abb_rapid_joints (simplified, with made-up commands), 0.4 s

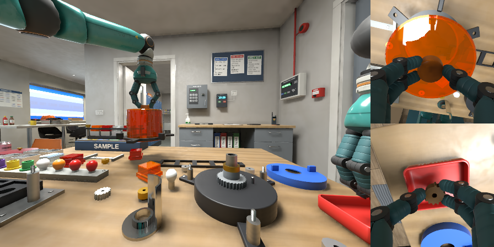R joints 104 74 -75 117 97 -86 -29, 448 -201 57, 0 -1 -100, -11 99 -1, 18, tips 0 -17 145, 12 17 146, -12 19 146. L joints 125 66 -84 57 -75 103 -48, 609 332 226, 0 0 -100, 37 -93 0, 25, tips 0 21 145, 12 -21 146, -12 -23 147. Torso joints 413. Base. Camera 186 28 164, 95 31 -3, 31 -95 0
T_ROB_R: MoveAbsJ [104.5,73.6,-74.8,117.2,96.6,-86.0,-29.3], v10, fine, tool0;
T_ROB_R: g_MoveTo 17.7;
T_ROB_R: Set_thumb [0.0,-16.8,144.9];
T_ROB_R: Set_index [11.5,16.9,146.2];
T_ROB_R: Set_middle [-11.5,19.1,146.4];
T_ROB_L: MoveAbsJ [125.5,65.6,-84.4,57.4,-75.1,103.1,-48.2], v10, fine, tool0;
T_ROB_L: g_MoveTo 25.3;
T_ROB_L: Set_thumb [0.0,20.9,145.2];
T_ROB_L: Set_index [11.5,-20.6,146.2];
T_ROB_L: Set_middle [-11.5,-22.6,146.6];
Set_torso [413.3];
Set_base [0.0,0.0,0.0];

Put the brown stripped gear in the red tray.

T_ROB_R: MoveAbsJ [102.6,72.6,-75.6,116.7,94.4,-84.5,-29.3], v50, fine, tool0;
T_ROB_R: g_MoveTo 3.2;
T_ROB_R: Set_thumb [0.0,-3.9,140.0];
T_ROB_R: Set_index [11.5,6.1,142.3];
T_ROB_R: Set_middle [-11.5,7.2,142.4];
T_ROB_L: MoveAbsJ [125.6,65.7,-84.4,57.4,-75.1,103.2,-48.2], v10, fine, tool0;
T_ROB_L: g_MoveTo 10.4;
T_ROB_L: Set_thumb [0.0,1.8,137.3];
T_ROB_L: Set_index [11.5,-5.2,140.9];
T_ROB_L: Set_middle [-11.5,-6.1,141.3];
Set_base [0.0,0.1,0.0];
